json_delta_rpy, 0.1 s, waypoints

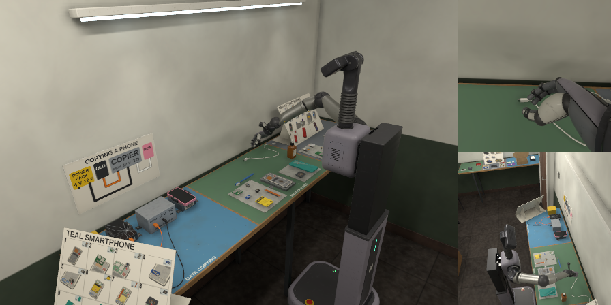R 643 -88 116, 8 64 -77, 88 -40 -24, 15, tips 13 26 103, 19 54 105, 5 54 104, -8 34 54. Base. Camera -450 1239 917, 63 -64 -44, -73 -68 -5

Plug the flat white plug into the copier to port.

{"arm": {"position": {"x": 28.7, "y": -2.5, "z": -16.7}, "rotation": {"roll": -9.6, "pitch": -3.7, "yaw": 14.9}, "grip": 0.32, "thumb": {"thumb_x": -1.2, "thumb_y": -6.2, "thumb_z": 1.8}, "index": {"index_x": 1.2, "index_y": 5.2, "index_z": 0.9}, "middle": {"middle_x": 0.0, "middle_y": 4.4, "middle_z": 1.7}, "ring": {"ring_x": 0.0, "ring_y": -0.1, "ring_z": 0.0}}, "base": {"forward": 0.0, "left": -0.5, "turn_left": 0.0}}
